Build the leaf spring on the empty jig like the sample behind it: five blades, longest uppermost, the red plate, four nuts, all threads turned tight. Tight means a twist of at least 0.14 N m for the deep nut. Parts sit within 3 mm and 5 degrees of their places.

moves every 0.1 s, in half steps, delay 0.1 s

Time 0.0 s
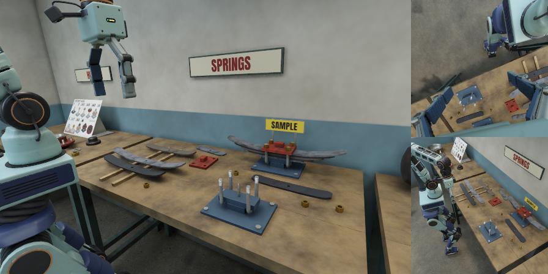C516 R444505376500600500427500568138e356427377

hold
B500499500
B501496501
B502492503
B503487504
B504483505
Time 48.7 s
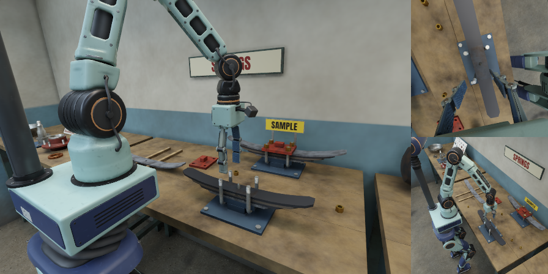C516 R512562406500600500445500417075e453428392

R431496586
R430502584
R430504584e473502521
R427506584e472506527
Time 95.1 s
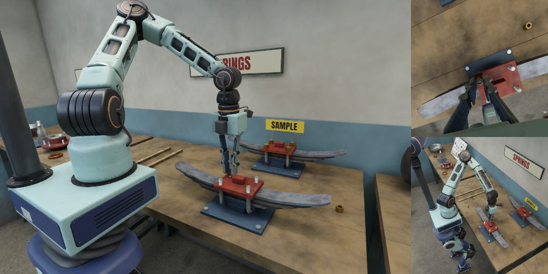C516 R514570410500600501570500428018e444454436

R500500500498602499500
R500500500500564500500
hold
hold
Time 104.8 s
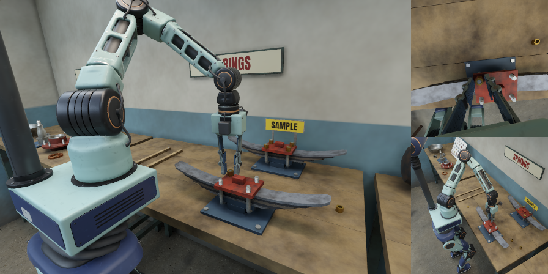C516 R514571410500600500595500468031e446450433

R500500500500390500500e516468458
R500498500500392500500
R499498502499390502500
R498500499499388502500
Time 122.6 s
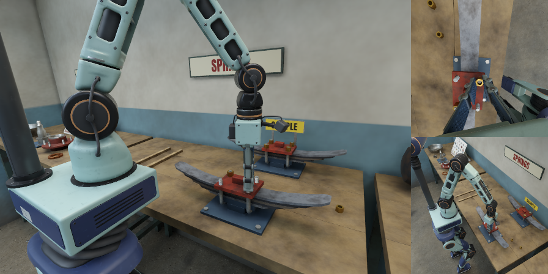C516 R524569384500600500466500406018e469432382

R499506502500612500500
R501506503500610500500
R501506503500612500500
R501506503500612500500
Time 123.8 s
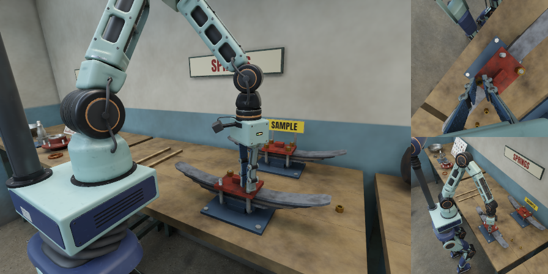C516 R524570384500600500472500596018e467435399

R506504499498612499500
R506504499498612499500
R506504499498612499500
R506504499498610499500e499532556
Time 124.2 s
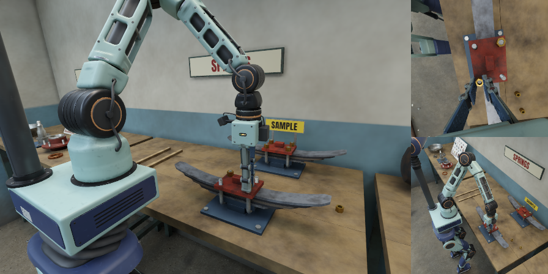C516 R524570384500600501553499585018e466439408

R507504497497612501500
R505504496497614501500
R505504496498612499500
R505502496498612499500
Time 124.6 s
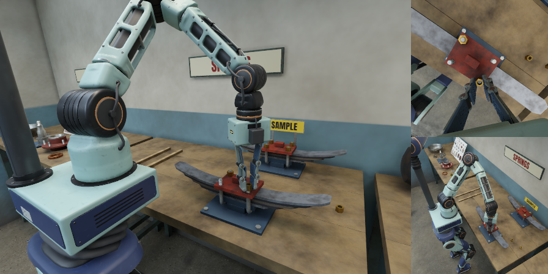C516 R524570384500600501598500518018e466445419

R505502496497612501500e499548556
R505502496497610501500
R505502496497612501500
R502502497497612501500
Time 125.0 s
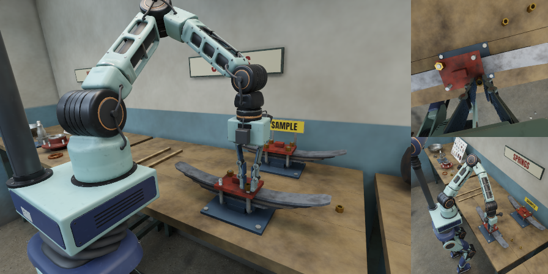C516 R524570384500600501585501447018e465454429

R502502497497612501500e501552545
R502502497497612501500
R504502498497604501500
R504502498497566501500
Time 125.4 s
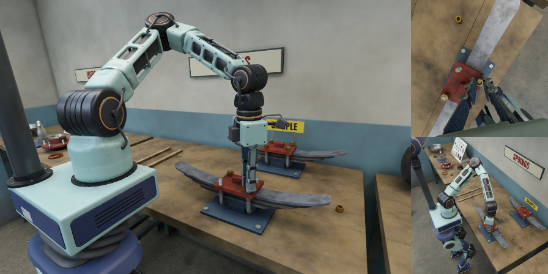C516 R524570384500600501518501402018e465463437

R504502498498524499500
R504502498498506499500
hold
hold
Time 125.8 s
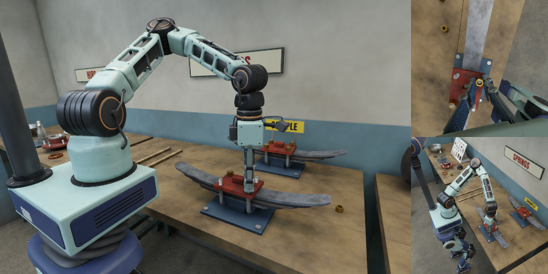C516 R524570384500600501488501401018e466466439

R504502498498500499512
hold
hold
R499498502
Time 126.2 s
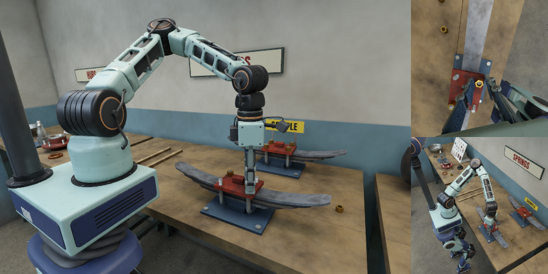C516 R525570384500600500488500401030e466466439

R499498502500492500500
R500498500500454500500
R500500500500412500500e499470478
R500500500500394500500
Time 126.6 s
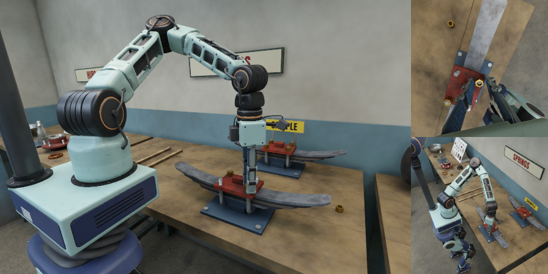C516 R525570384500600500513500401031e465464438

R500498500500390500500
R500498500500390500500e499458464
R498498499500390500500
R500500500500392500500
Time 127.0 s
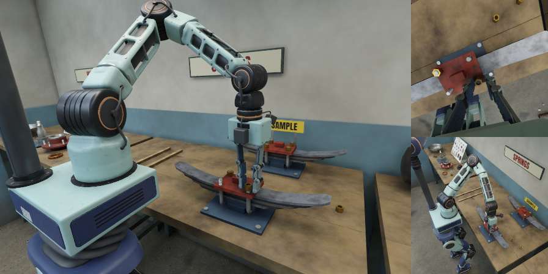C516 R524570384500600500582500443031e465456431

R500500500502390501500
R500498500500390500500e500466458
R500498500500390500500
R497500501499390502500
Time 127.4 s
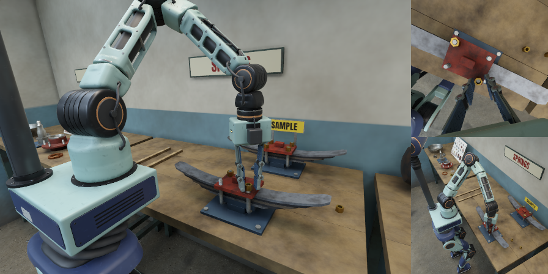C516 R524570384500600500597500522031e465447421

R500498500500388500500
R500498500500388500500
R500500500502392501500e503478457
R499500502502390501500
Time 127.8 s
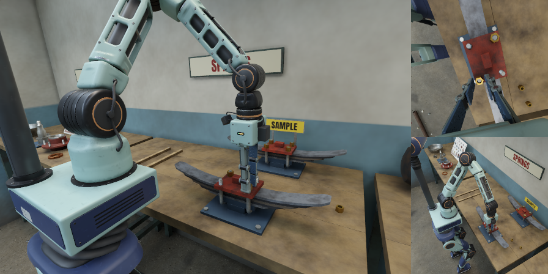C516 R524570384500600500548500588031e466440410

R500498500500392500500
R500498500500392500500
R500500500500390500500
R500500500500390500500
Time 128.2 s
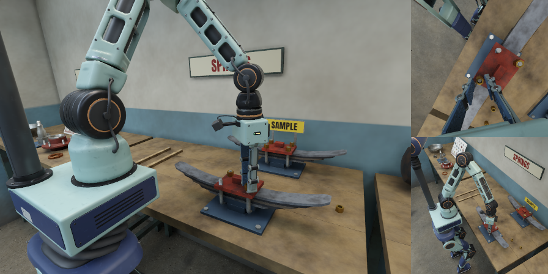C516 R524569384500600500467500594031e466436401

R497498501502392501500e503490472
R499498502502390501500
R500500500500390500500
R500500500500392500500
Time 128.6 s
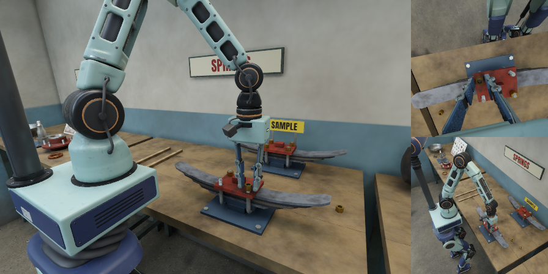C516 R524569384500600500408500539031e467433393

R500498500500390500500
R500498500500388500500
R498500499502388501500
R500500500502392501500
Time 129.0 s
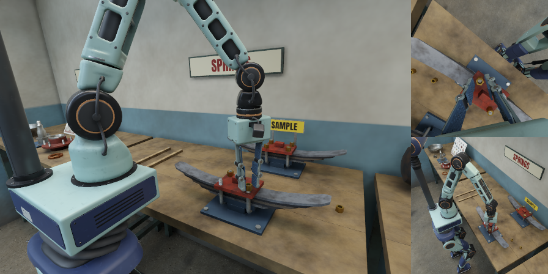C516 R524569384500600500410500457031e468432387

R500498500500390500500
R499498502500392500500e501498484
R499500502502398501500
R500500500502436501500e504498479
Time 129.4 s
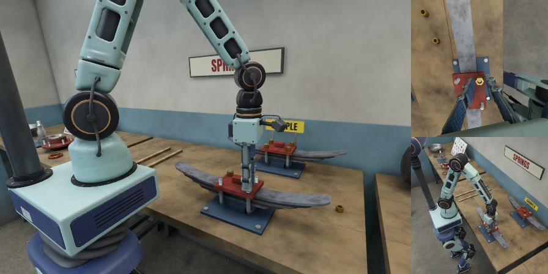C516 R524569384500600500470500404031e468431382

hold
hold
hold
R500500500500500500470
hold
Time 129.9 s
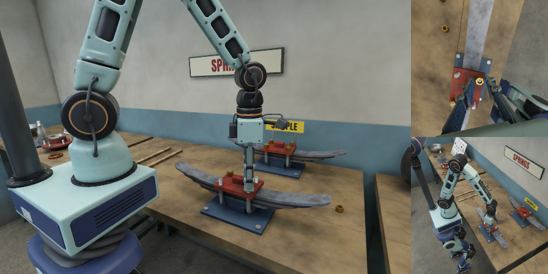C516 R524569384500600500488500401031e469431379

hold
hold
hold
hold
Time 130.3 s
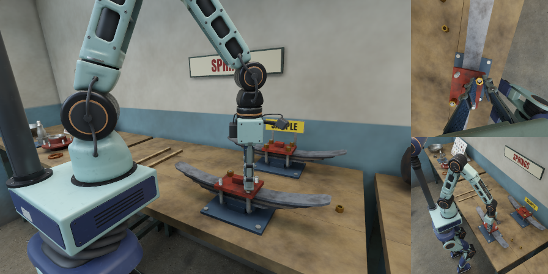C516 R524569384500600500489500401019e469431379

R500500500500508500500
R500502500500548500500
R500502500500588500500
R500502500498606499500
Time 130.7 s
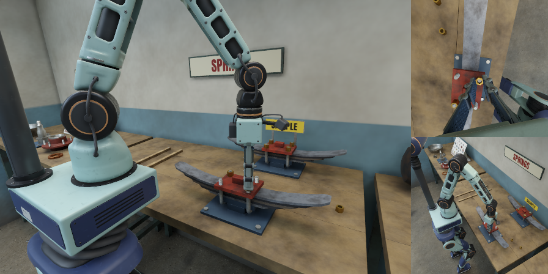C516 R524569384500600500474500404018e469431380

R500502500498608499500
R500502500500610500500
R500502500500612500500
R500502500497610501500
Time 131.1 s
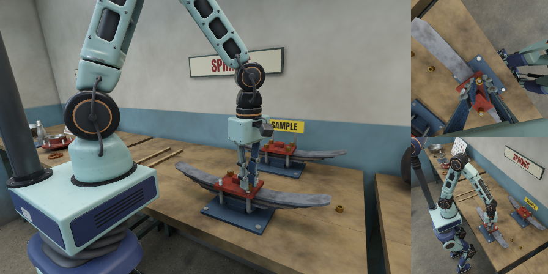C516 R524569384500600501411500454018e468431384

R502502501497610501500
R502502501500610500500
R502502501500608500500e496508533
R502502501498610499500
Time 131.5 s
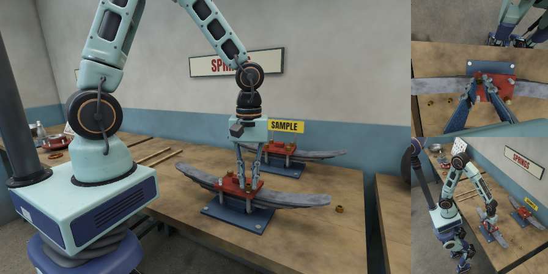C516 R524569384500600500406500535018e467432389

R502502501498610499500
R502502501500608500500
R502502501500610500500
R502502501498608499500e497514543
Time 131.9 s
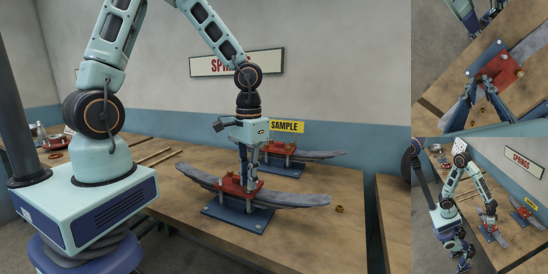C516 R524569384500600500464500593018e466434396

R502502501498612499500
R500502500500612500500
R501502498500610500500
R500502500497608501500
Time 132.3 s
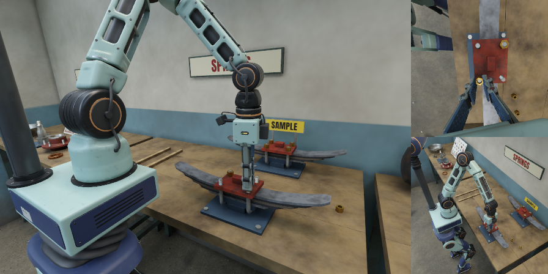C516 R524569384500600500545500589018e465437404

R500502500497610501500e496530556
R501502498498608499500
R501502498498612499500
R501502498500612500500
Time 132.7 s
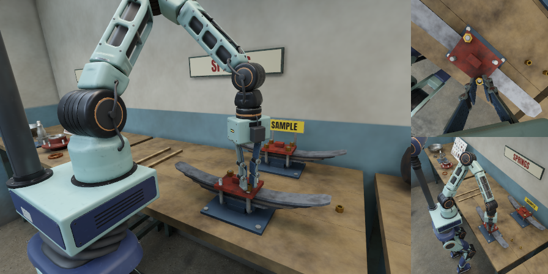C516 R524569384500600500596500527018e465442415

R500502500498610499500e499540556
R500502500497608501500
R500502500497610501500
R500502500500610500500
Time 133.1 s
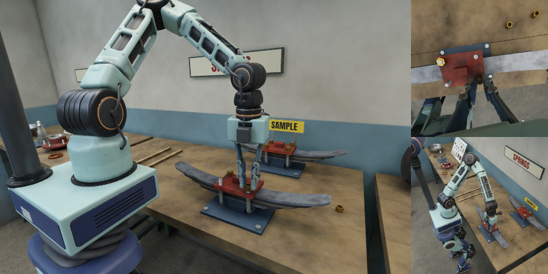C516 R524569384500600500590500456018e464450426

R500502500500610500500e499548544
R500502500498610499500
R500502500497602501500
R500502500500564500500
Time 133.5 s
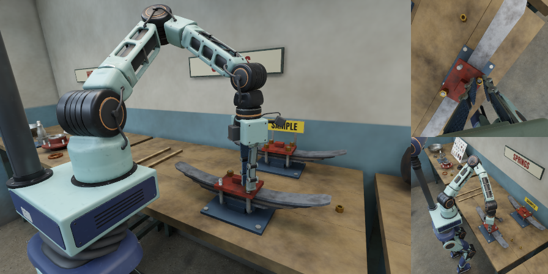C516 R524569384500600500517500401018e464460435

hold
hold
hold
R500502500500500500512
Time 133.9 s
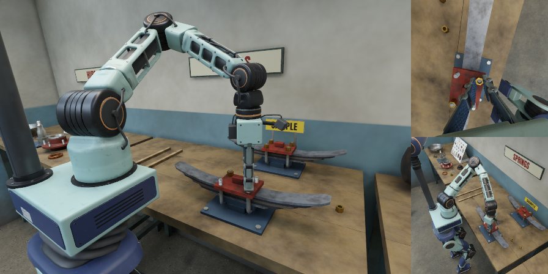C516 R524569384500600500488500401018e464463437

hold
hold
hold
R500498500500474500500
